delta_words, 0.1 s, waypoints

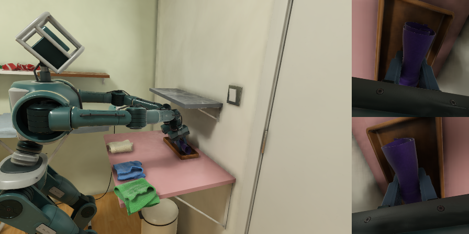R 72 456 1058, 34 93 14, -85 36 -38, 27. L 25 457 1172, 34 93 14, 85 -36 38, 26. Base. Camera 490, 2 26 97, 100 -7 0

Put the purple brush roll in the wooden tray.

R left 10 down 8 near 4 tipnear 2 tipleft 5 close 5 L left 9 down 8 near 5 tipnear 2 tipleft 5 close 5 B500499500
